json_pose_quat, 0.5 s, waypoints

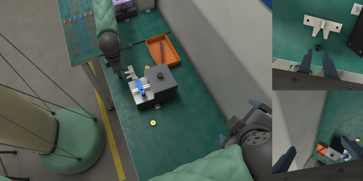R 898 -268 329, 22 56 -80, -61 -56 -56, 110. L 533 112 57, 0 0 -100, 27 -96 0, 26. Base. Camera 666 -416 836, -6 47 -88, 99 -6 -10
{"right": {"position": [0.898, -0.268, 0.329], "rotation": [0.315, -0.884, 0.346, 0.001], "gripper": 0.110}, "left": {"position": [0.533, 0.112, 0.057], "rotation": [0.000, -0.991, -0.136, 0.001], "gripper": 0.026}, "base": [0.000, 0.000, 0.000]}

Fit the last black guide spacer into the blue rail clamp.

{"left": {"position": [0.533, 0.112, 0.020], "rotation": [-0.002, -0.990, -0.140, -0.002]}}
